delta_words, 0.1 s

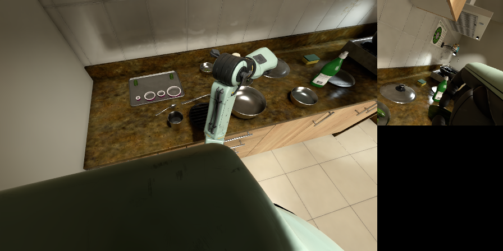R 262 383 492, 29 85 43, 80 -47 38, 9, tips 22 36 129, 24 74 131, 8 54 76, -13 52 67. Base. Head 76 58. Camera 1526, 0 85 53, 100 0 0

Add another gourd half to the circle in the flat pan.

R right 1 tipaway 0 close 9t500506497i501495498m500500500r500500501 B508500500
